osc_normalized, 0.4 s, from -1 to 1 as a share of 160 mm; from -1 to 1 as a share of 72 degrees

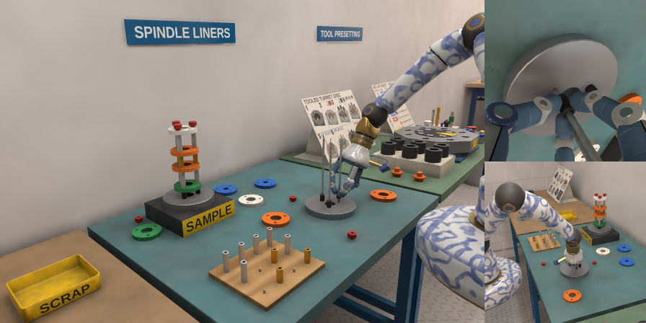R 483 -1 874, 13 47 -88, 25 84 48, 10, tips 0 -12 146, 12 7 147, -11 6 146. Base. Camera -71 888 1289, 71 -64 -29, -68 -74 -4

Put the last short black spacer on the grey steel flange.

[0.000, 0.000, -0.050, 0.000, 0.000, 0.000, 1.00, 0.000, 0.000, 0.000, 0.000, 0.000, 0.000, -0.005, 0.007, 0.002, 0.000, 0.000, 0.000]
